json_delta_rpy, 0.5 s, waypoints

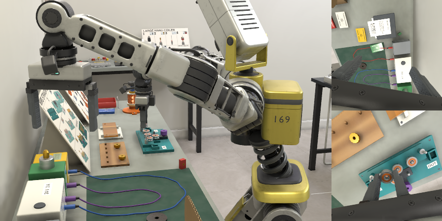R 426 -238 909, 1 0 -100, 8 -100 0, 29. L 398 540 1160, 0 0 -100, 100 0 0, 110. Base. Camera 51 1285 1413, 18 -94 -28, -98 -18 -1

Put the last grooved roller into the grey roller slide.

{"right": {"position": {"x": -27.1, "y": -61.3, "z": -24.1}, "rotation": {"roll": 0.0, "pitch": 0.3, "yaw": 15.5}, "grip": 0.00}, "left": {"position": {"x": -0.3, "y": -0.7, "z": 0.1}, "rotation": {"roll": 0.1, "pitch": 0.0, "yaw": 0.0}}, "base": {"forward": 0.1, "left": 0.0, "turn_left": 0.0}}
